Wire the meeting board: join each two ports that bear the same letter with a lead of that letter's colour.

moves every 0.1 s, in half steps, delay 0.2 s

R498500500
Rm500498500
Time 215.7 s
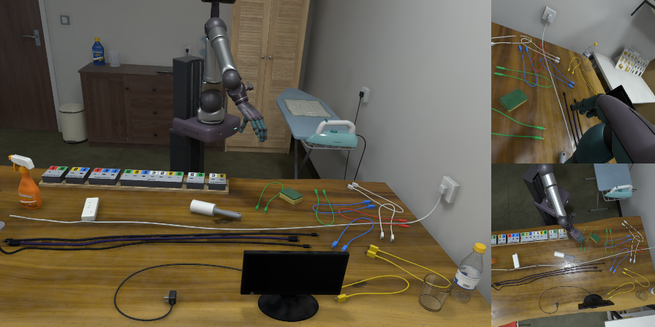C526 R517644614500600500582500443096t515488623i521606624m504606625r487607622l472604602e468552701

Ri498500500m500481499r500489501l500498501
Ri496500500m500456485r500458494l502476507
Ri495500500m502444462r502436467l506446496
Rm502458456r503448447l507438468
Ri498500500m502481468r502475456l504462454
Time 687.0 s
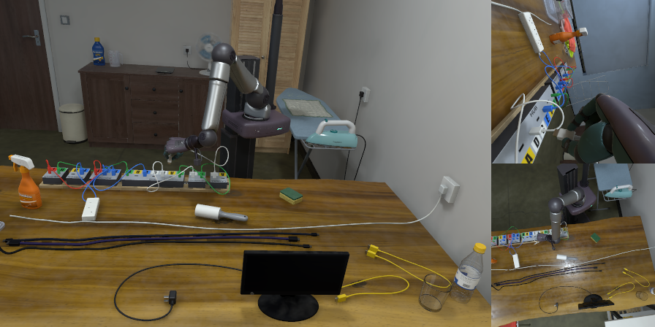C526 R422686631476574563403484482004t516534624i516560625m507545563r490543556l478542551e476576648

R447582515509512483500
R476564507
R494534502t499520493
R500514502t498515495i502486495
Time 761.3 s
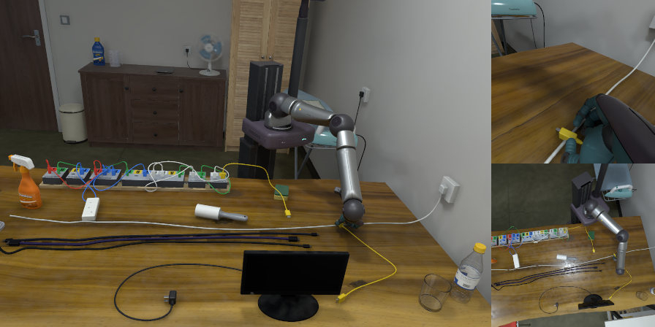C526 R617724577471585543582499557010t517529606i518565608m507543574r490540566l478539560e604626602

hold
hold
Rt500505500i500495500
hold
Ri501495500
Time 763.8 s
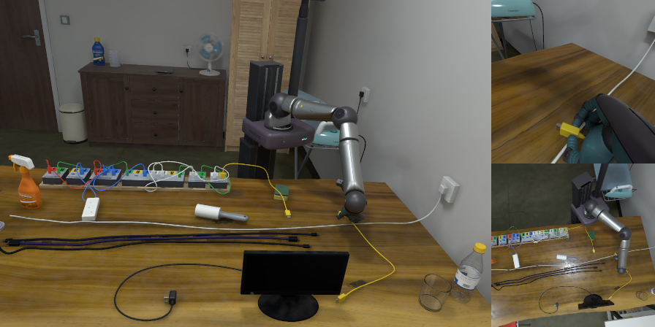C526 R616710577466586539583508556001t517535606i519557608m507545563r490542557l478541552e610609610

R498354506469510528500
R496354506465512528500
R496354504461516526500
R494356502459520522500t504522486i504478484r500501499
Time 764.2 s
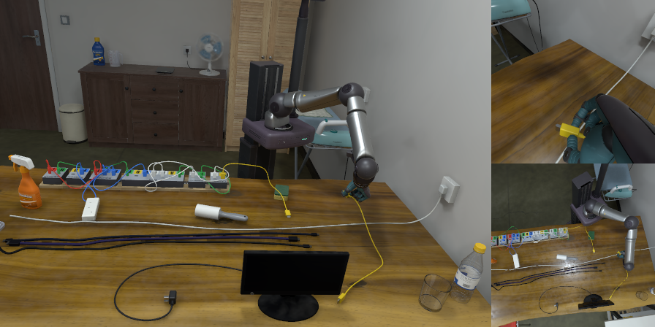C526 R616684577453584526582530548001t517535606i519557609m507545563r490542557l478542551e614589626

R492356500457524518500e487414599
R490356497457526516500e481422597
R488354495457530512500
R487356491454532508500
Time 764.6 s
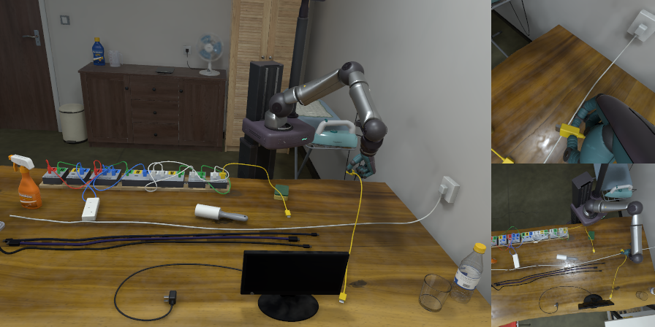C526 R615655576444582510581553524001t517535606i519557609m507545563r490543556l478542551e613573644

R485356489454536502500
R483356487454540496500
R481356483455542490500
R479356479455544486500
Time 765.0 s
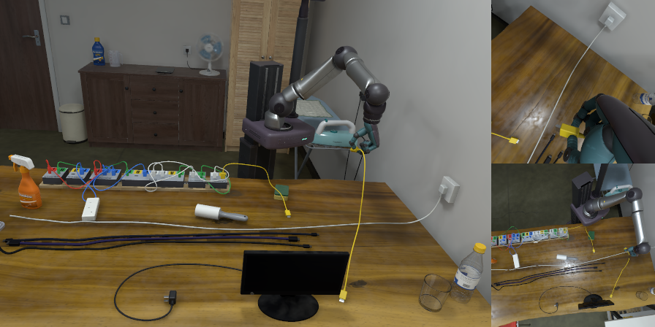C526 R613633574442582501582558495001t517535606i519557609m507545563r490543556l478542551e608563660

R477358477459546480500e465468552
R475356477461548474500
R471356478466548470500
R471356482470546468500
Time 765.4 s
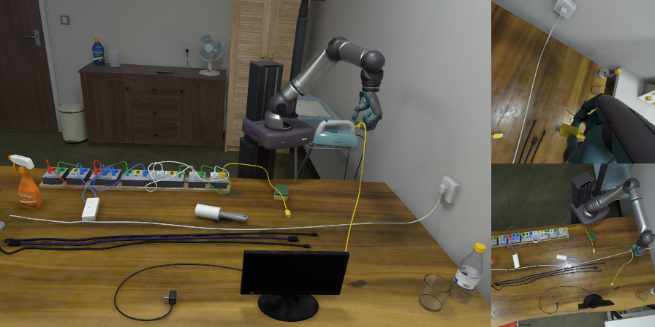C526 R610608570450586493580544459001t517535606i519557609m507545563r490543556l478542551e602557670

R469356484474544467500e471482512
R469358486478540465500e470482506
R467364490482536467500e470482496
R470376492486530471500e475484487
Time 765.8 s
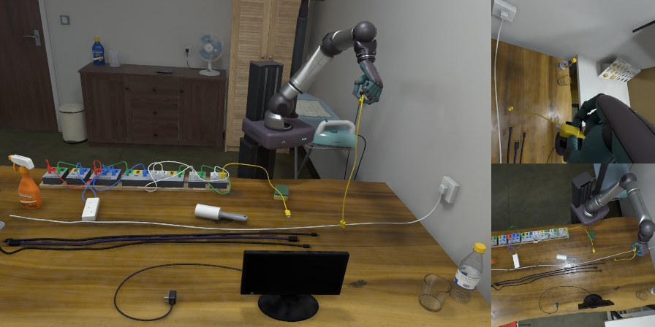C526 R606583567465593489570518431001t517535606i519557609m507545563r490543556l478542551e596553673

R474406495491522478500e479488487
R480438499495514486500e485492489
R488468501498508492500
hold
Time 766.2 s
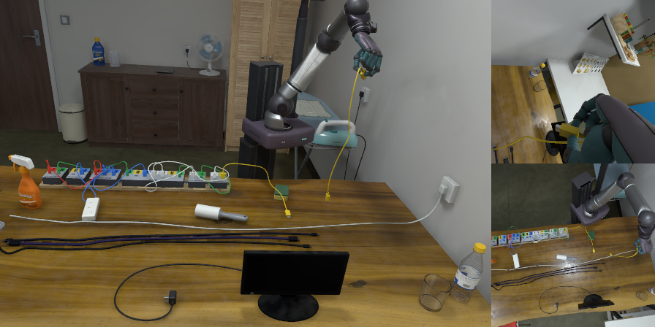C526 R602562565479597486559501419001t517535606i519557609m507545563r490543556l478542551e593551671

R496496500
hold
hold
hold
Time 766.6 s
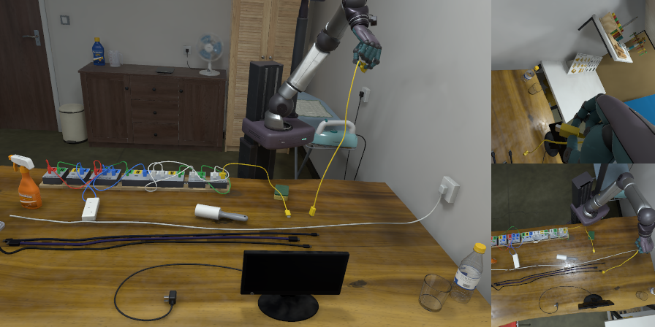C526 R602560565481597486557499418001t517535606i519557609m507545563r490543556l478542551e592551670

hold
R494500502
hold
hold
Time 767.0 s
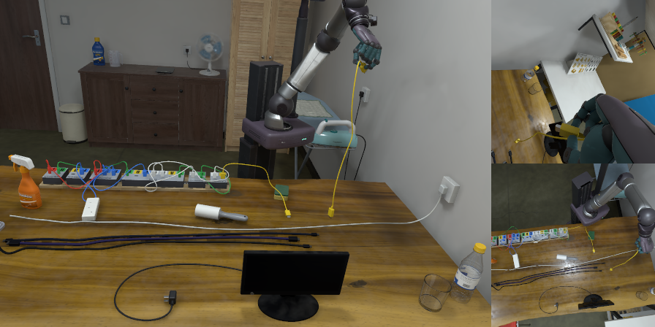C526 R602560565481597486557500418001t517535606i519557609m507545563r490543556l478542551e592551670

hold
hold
hold
B499500500
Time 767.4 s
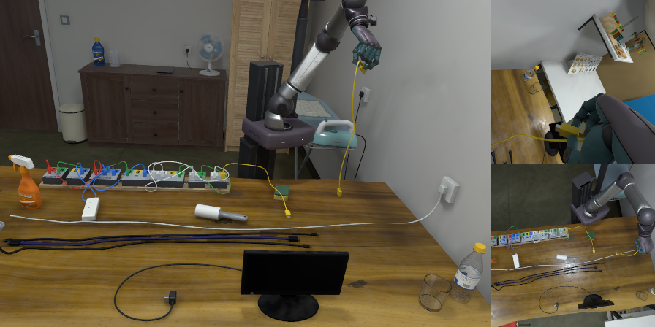C526 R601560565481597486557500418001t517535606i519557609m507545563r490543556l478542551e592551671

B492497500
B479492500
Rt505522486i505479483 B465486500
B453481500
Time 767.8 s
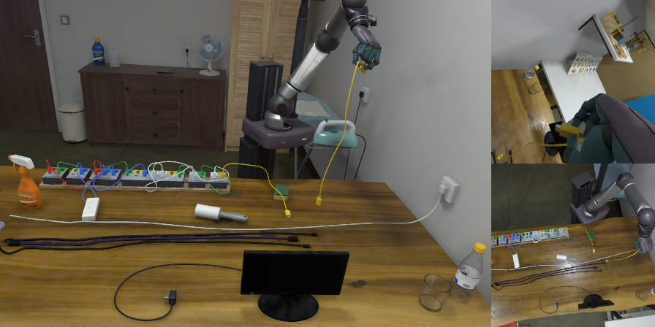C526 R599561567480597486557500418001t517535606i519557609m507545563r490543556l478542551e589551673

B446479500
B444478500
B448480500
B456483500
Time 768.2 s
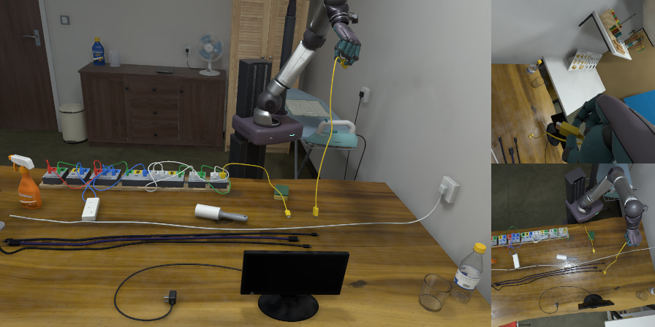C526 R582560580481597486557499418002t519534607i518557609m507545563r490543556l478542551e571550688

B467487500
B481492500
B493496500
B498495500
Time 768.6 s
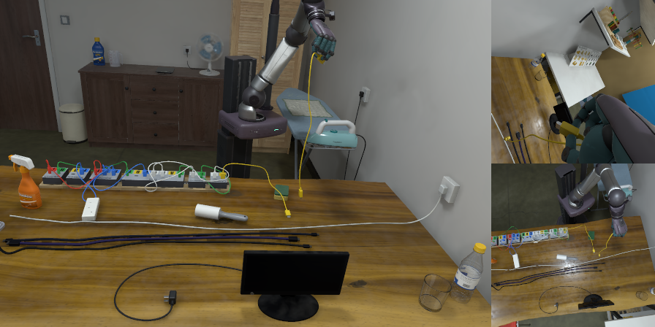C526 R568560592481597486557499418002t519534607i518556608m507545563r490543556l478542551e559551698

B495488500
B489479500
B484471500
B480464500
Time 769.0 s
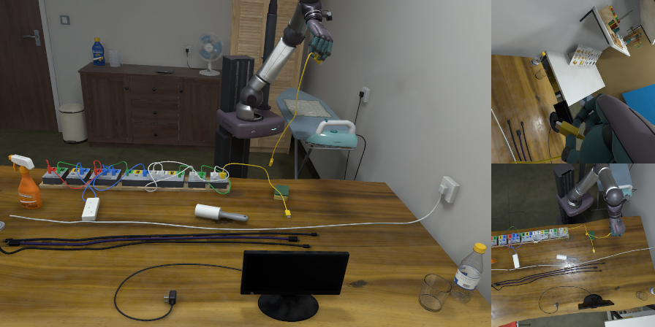C526 R566561591480597486557500418001t520534607i518556608m507545563r490543556l478542551e554551697

B478459500
B475454501
B472449501
B470444500
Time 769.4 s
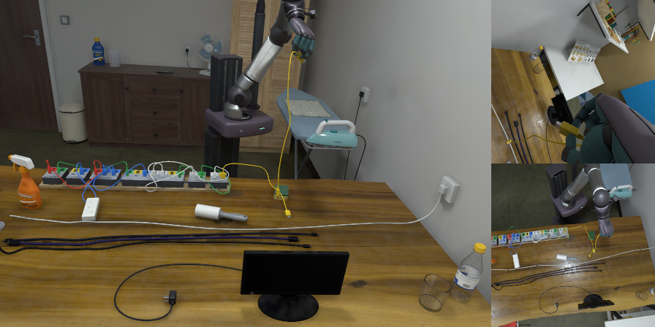C526 R546560591481597486557500418001t520534607i518556608m507545563r490543556l478542551e535551697

B468441500
B467438500
B466437500
B466436500
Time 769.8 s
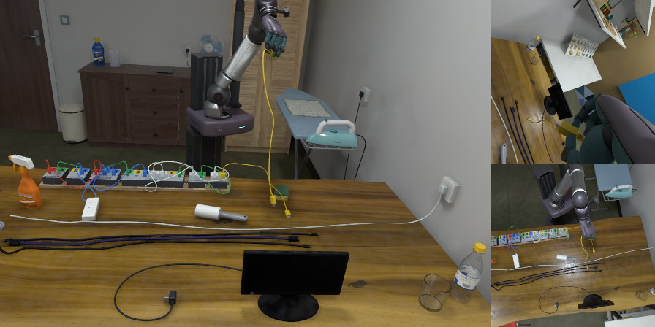C526 R519560591481597486557500418001t520534607i518556608m507545563r490543556l478542551e507551696

B466436501
B466436501
B467438500
B468441500
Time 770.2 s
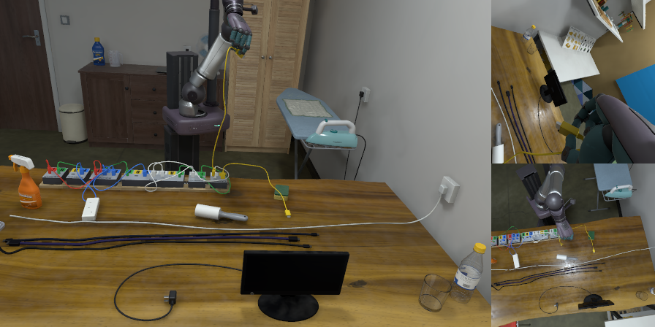C526 R489560590481597486557500418001t520534607i518556608m507545563r490543556l478542551e476551695

B470445500
B473450500
B476454500
B478460501
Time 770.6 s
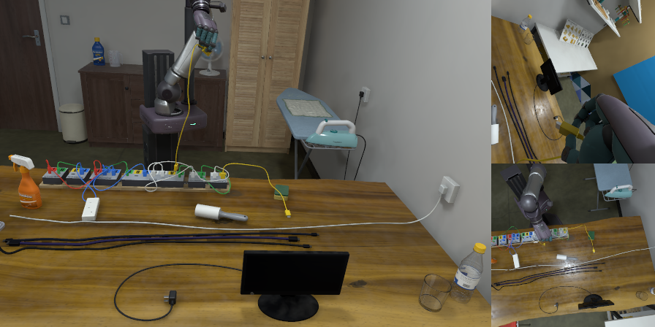C526 R461560589481597486557499418001t520534607i518556608m507545563r490543556l478542551e449551695

B481466501
B485473500
Rt501522486i505479483 B489479500
B493487500
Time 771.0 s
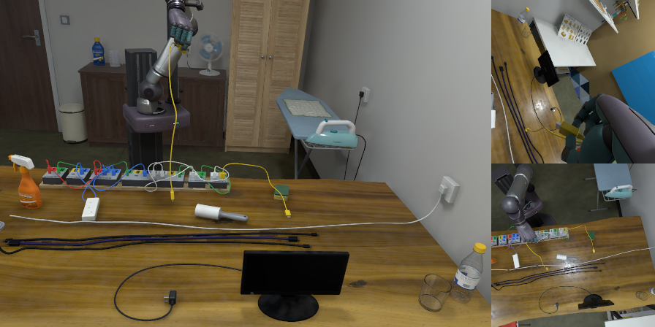C526 R442560589481597486557499418001t520534607i518556608m507545563r490543556l478542551e432551694

B497494500
hold
hold
hold
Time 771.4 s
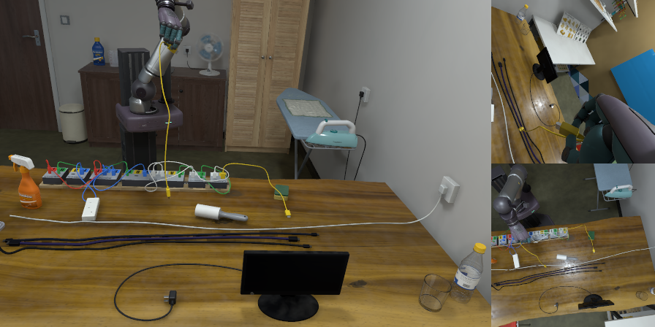C526 R437560589481597486557499418001t519534607i519557609m507545563r490543556l478542551e428551694

hold
hold
hold
hold
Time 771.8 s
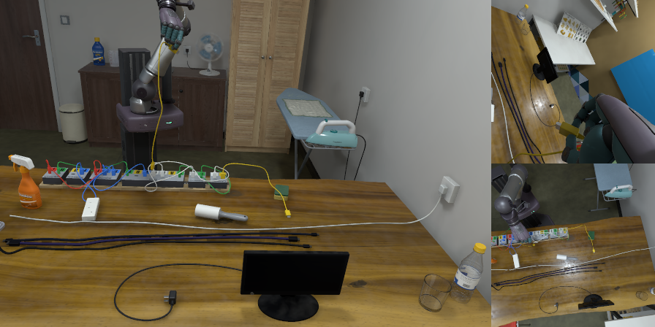C526 R438560589481597486557500418001t519534607i519557609m507545563r490543556l478542551e428551694

hold
hold
hold
R486496497500494500500
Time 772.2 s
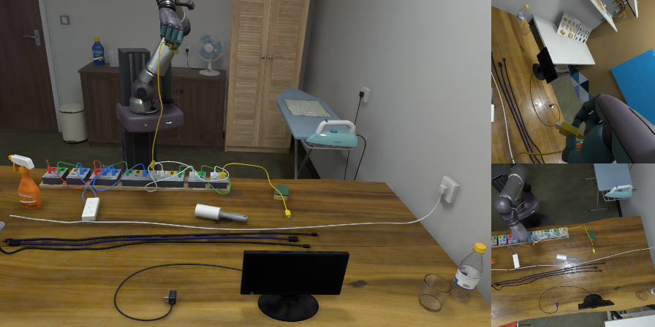C526 R438560589481597486557500418001t519534607i519557609m507545563r490543556l478542551e428551694

R474492491500486500500
R451490481500468500500
R435492475500450500500
R431498476498436500500
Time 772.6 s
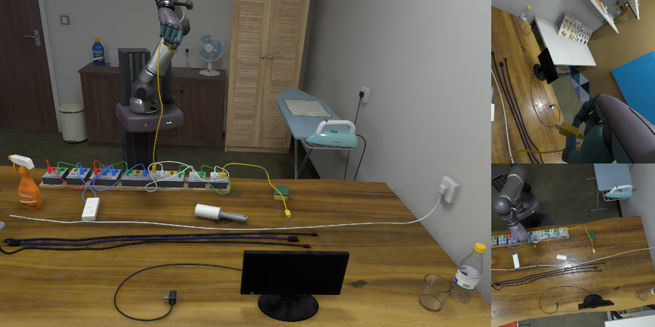C526 R435560588481597485561500421001t519534607i519557609m507545563r490543556l478542551e424549692

R439508481498430500500
R453530490496428500500
R464556496496428500500
R470580500494430500500
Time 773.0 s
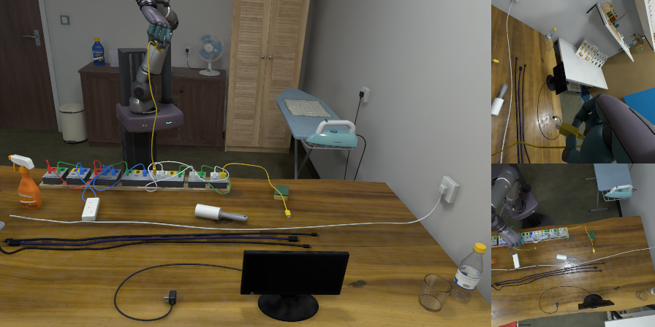C526 R425560583488597479586500449001t519534607i519557609m507545563r490543556l478542551e412544684

R474596503492432500500
R476608505490436501500
R478616507490438501500
R480620509488440501500
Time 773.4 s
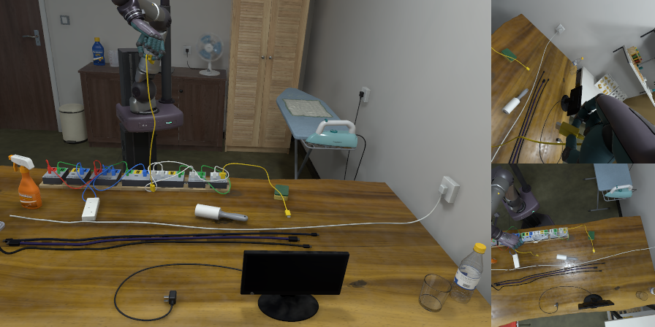C526 R420574583498596472599499490001t519534607i519557609m507545563r490543556l478542551e408544680

R481620513488442499500
R477618519486442497500
R473616527486444495500
R472612536486444493500
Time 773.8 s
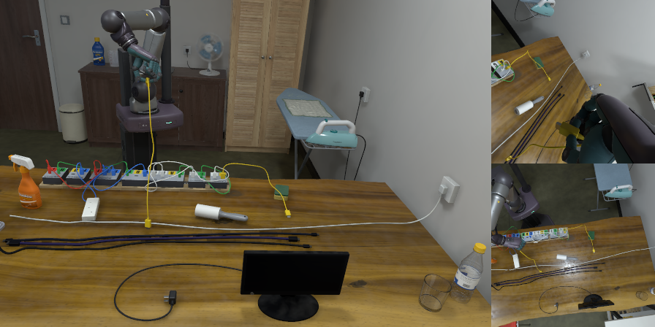C526 R417598584511593466595500530001t519534607i519557609m507545563r490543556l478542551e409545674

R470610542485446491500
R467606548485446489500
R465602552485448489500
R461598558485450487500
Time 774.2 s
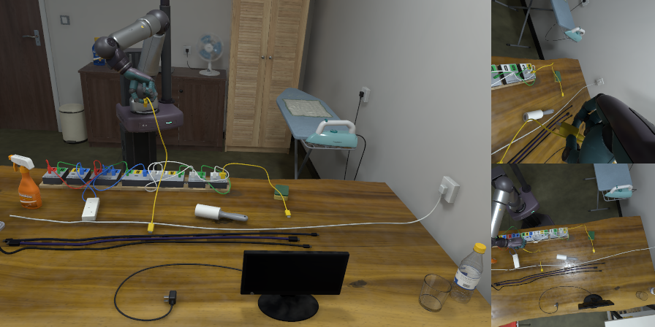C526 R413616590525590464583499556001t519534607i519557609m507545563r490543556l478542551e408547668

R461594564485450485500
R460592568487452483500
R458592572487452483500
R456590574489452481500
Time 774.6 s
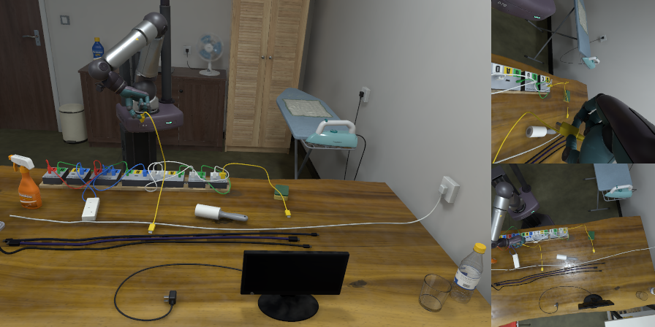C526 R408633600544584467561499579001t519534607i519557609m507545563r490543556l478542551e407549661

R456592576489452479500
R456594576491454476500
R458596574493456476500
R458600572493456474500e481564409
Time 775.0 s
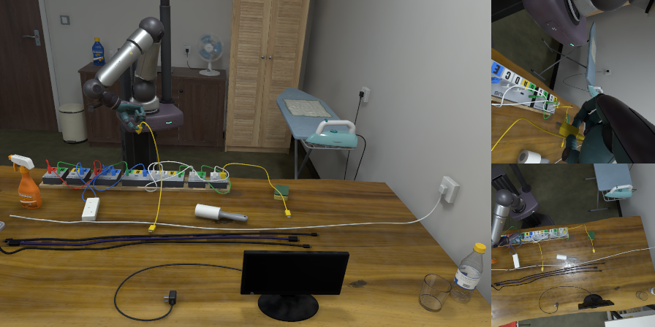C526 R401649613562575476536500593001t519534607i519557609m507545563r490543556l478542551e405555649

R460602568495458474500e479574405
R463608564497462476500
R467612556499468480500
R473618548499474484500
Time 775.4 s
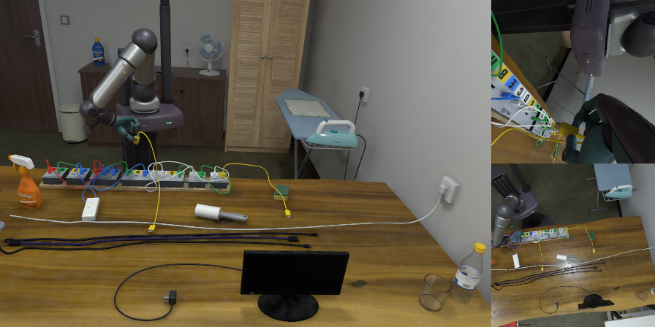C526 R394667626577563492511500599001t519534607i519557609m507545563r490543556l478542551e401567632

R476620537499482488500
R484620529500486492500
R487612521500492494500
R493588512500494498500
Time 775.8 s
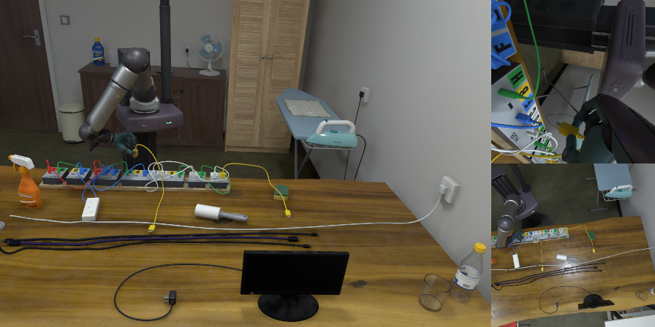C526 R390690635584554504495500600001t519534607i519557609m507545563r490543556l478542551e395585618

R496558506t501522486
R498530504t502524485i505478484
hold
hold
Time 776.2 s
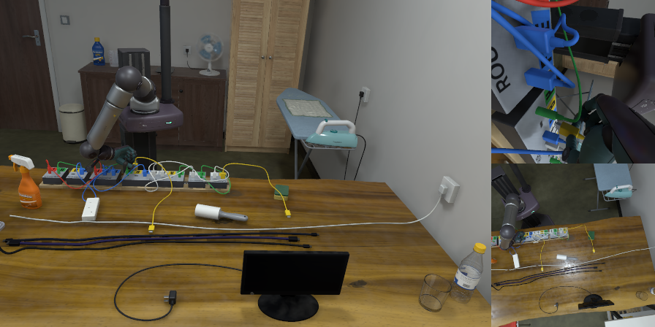C526 R389702636585553507492499600001t518534607i519557609m507545563r490543556l478542551e392596613

hold
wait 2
R502498500
R504498500
hold
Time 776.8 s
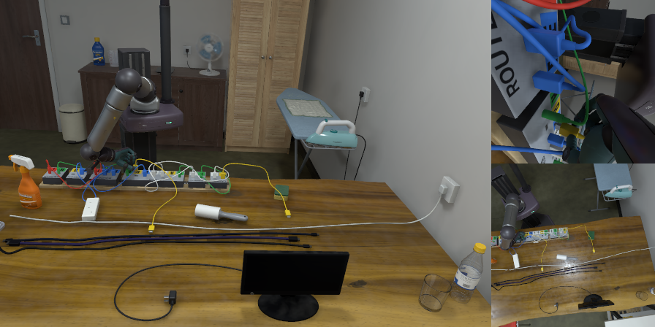C526 R389703637584553507493500600001t518535607i518557609m507545563r490543556l478542551e392597613

R502498502
hold
hold
R500506500495494490500
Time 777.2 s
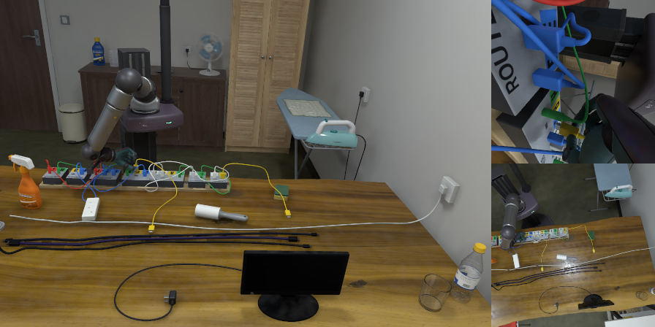C526 R389703636584553507493500600001t518535607i518557609m507545563r490543556l478542551e392596613

R502514498493490482500
R500518498493490482500
R500516498
R500514500498496496500
R500512502
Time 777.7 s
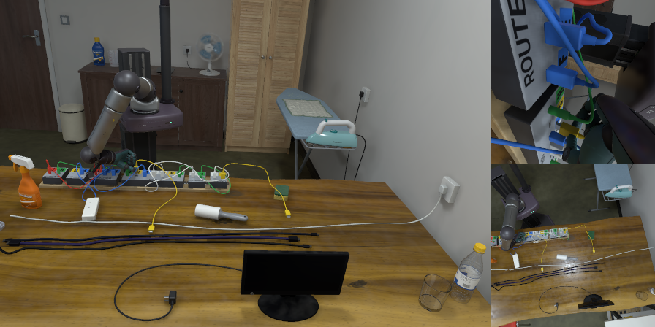C526 R390705636588546509488504599001t518535607i518557609m507545563r490543556l478542551e390600611

R500510502
R500508502
R500506500
R500506500
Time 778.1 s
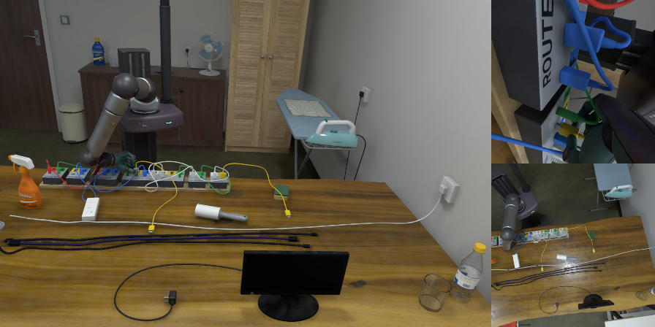C526 R390707636588545510487504599001t518535607i518557609m507545563r490543556l478542551e389601611

hold
hold
hold
hold
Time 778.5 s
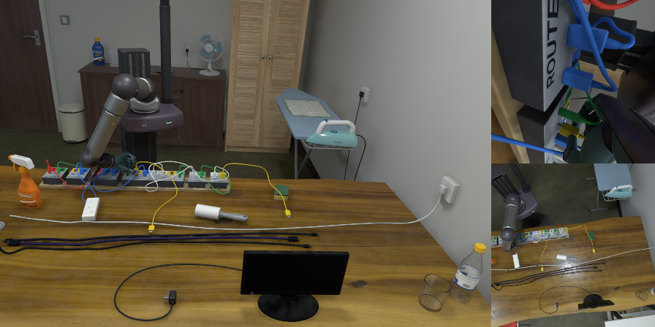C526 R390708636588546510487504599001t517535607i518557609m507545563r490543556l478542551e389602611

R498504500
R498506500t504524484i506477482
R498510500
R500512500
R500514500
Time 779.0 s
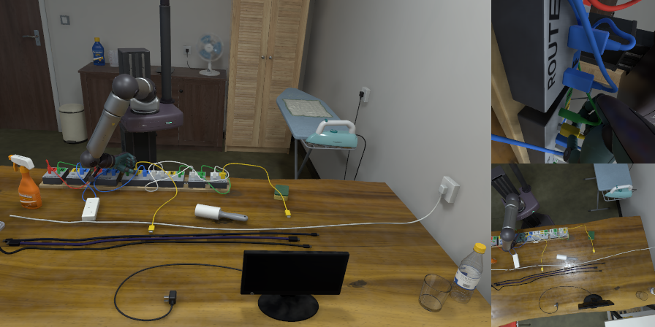C526 R389708636588546510487504599001t517535607i518557609m507545563r490543556l478542551e389602610

R500512498
R498514498
R498516498
hold
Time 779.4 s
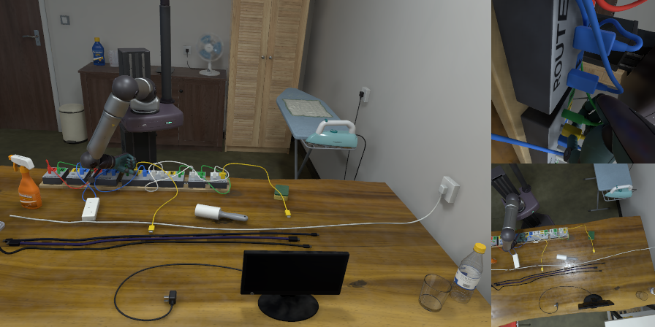C526 R390709636588546510487504599001t517535607i518557609m507545562r490543556l478542551e389603610

hold
hold
R500502500t504523484
R500500502t503517489i504483488m500499503r500499502l500499501
Rt501505497i501496495m500498507r500499504l501499503
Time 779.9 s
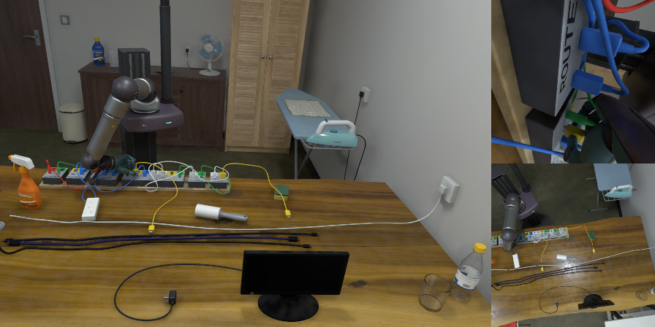C526 R390710636588546510487504599001t517535607i518557609m507545562r490543556l478542551e389604610

R500498502500500500500t501496500i500506498m500499507r501497507l501498507
R502492502501502512500t500494500i499507498m500500506r500498508l501498506e524488505
R504484502499504524500t501493501i499507500m500500505r500499505
R506476504500506534500t500497500i499505500m500500503r500500502l500499502
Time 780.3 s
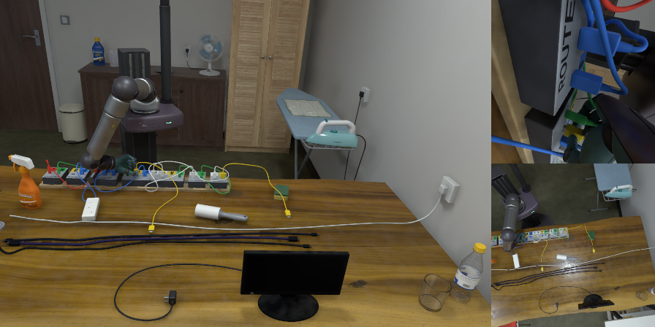C526 R390710636586549510487503599007t517531606i518563607m507544570r490540564l479539558e390603610

R506474504498508538500m500500504r500500501l500500502
R504474504500508540500i500501500r500500501
R504476504500508538500i500498501
R504484504499504526500
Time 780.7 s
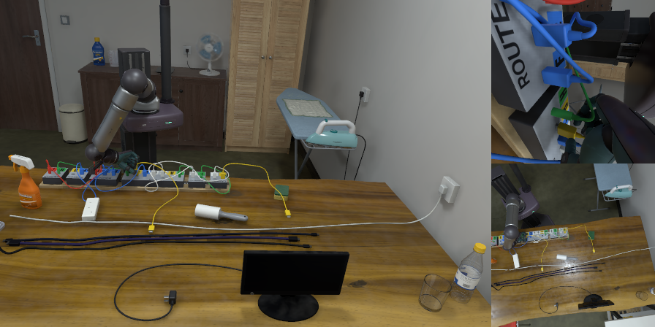C526 R390707636575566506491502600011t518529607i517566607m507543574r490540565l478539560e401594614

R502492502i500498500
hold
hold
hold
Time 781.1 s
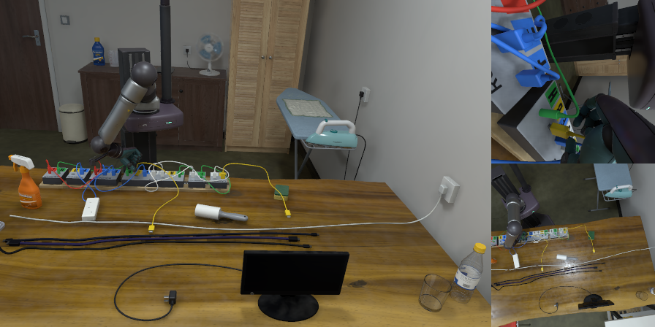C526 R390705636567574505492501600010t518529606i518564608m507543574r490540566l478539560e406590618

R502500500t500504500i501495500
hold
R502500500t500504500i501495500
Rt500503500i500495500
Ri500495500
